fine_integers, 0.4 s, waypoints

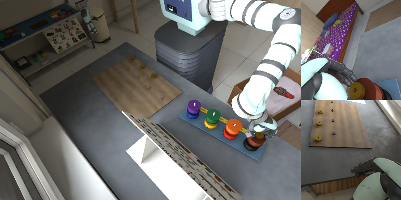R 423 -366 901, -45 -3 -89, 64 69 -34, 81, tips 13 -10 103, 18 89 104, 3 90 105. L 400 642 849, 1 0 -100, 70 -72 0, 33, tips 13 -17 104, 20 -62 106, 6 -63 105. Base. Camera 873 617 1500, -38 -47 -80, -72 70 -7
42319,-36599,90131,-10592,-24944,2889,8060,1260,-1038,10329,1780,8903,10426,341,8966,10527,40017,64190,84917,29103,11804,158,3315,1289,-1665,10445,2038,-6226,10585,556,-6252,10469,0,0,0

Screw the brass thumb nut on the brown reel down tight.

42307,-36592,90138,-10587,-24938,2879,8060,1258,-1031,10331,1784,8896,10429,337,8960,10529,40200,64125,84845,21775,22592,36,3165,1289,-1762,10445,2038,-5926,10485,566,-6268,10465,0,2,-1
